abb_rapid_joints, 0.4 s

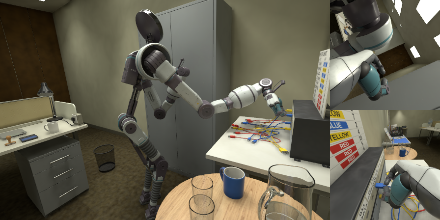R joints 59 10 20 74 -58 -109 126, 701 -660 922, 22 -54 -81, -93 -37 -1, 0, tips 23 47 132, 28 71 134, 9 54 86. L joints 37 -1 -34 137 -148 -110 105, 314 237 1276, 17 97 18, 98 -18 1, 7, tips 24 -39 133, 26 -78 136, 9 -54 93. Torso joints 493. Base. Camera -336 -1247 1251, 38 89 -24, 91 -40 -7
T_ROB_R: MoveAbsJ [59.2,10.4,20.4,74.1,-58.0,-109.1,126.1], vmax, fine, tool0;
T_ROB_R: g_MoveTo 0.0;
T_ROB_R: Set_thumb [23.1,47.3,132.0];
T_ROB_R: Set_index [27.9,70.8,134.3];
T_ROB_R: Set_middle [8.9,54.0,85.9];
T_ROB_L: MoveAbsJ [37.4,-1.4,-33.9,137.3,-147.7,-110.5,104.9], vmax, fine, tool0;
T_ROB_L: g_MoveTo 6.9;
T_ROB_L: Set_thumb [23.8,-38.6,133.0];
T_ROB_L: Set_index [26.5,-77.5,135.5];
T_ROB_L: Set_middle [8.9,-54.3,93.2];
Set_torso [492.8];
Set_base [0.0,0.0,0.0];

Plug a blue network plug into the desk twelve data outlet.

T_ROB_R: MoveAbsJ [59.1,10.4,20.4,74.5,-58.1,-109.4,125.7], vmax, fine, tool0;
T_ROB_R: g_MoveTo 5.1;
T_ROB_R: Set_thumb [24.6,39.8,133.8];
T_ROB_R: Set_index [26.0,76.5,135.9];
T_ROB_R: Set_middle [8.9,54.0,92.9];
T_ROB_L: MoveAbsJ [37.4,-1.3,-33.9,137.4,-147.7,-110.5,104.9], vmax, fine, tool0;
T_ROB_L: g_MoveTo 6.6;
T_ROB_L: Set_thumb [23.8,-38.7,133.0];
T_ROB_L: Set_index [26.4,-77.4,134.8];
T_ROB_L: Set_middle [8.9,-54.4,92.4];
Set_base [-0.2,0.2,0.0];
